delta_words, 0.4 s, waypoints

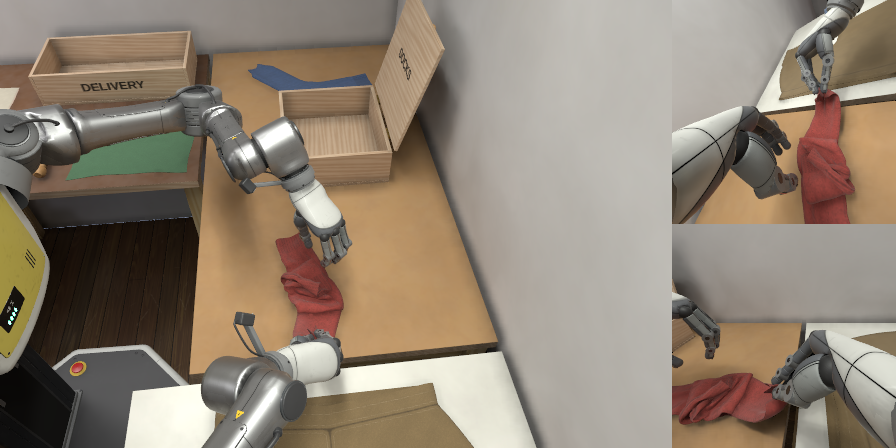R -27 814 423, -3 77 64, 100 0 3, 0, tips 17 39 135, 26 53 136, 6 54 137, -11 52 131. L -29 789 603, 0 100 1, -72 -1 69, 37, tips 14 -24 134, 25 -77 135, 6 -77 135, -12 -78 132. Base. Camera 1697, 1 76 65, 100 -1 0

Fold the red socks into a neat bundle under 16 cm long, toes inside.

R right 0t502516495i497491496m500494497r500501500 L left 6 down 16 near 19 ccw 39 tipright 1 open 1t500500500i500500500m500500500r500500500 B500500500
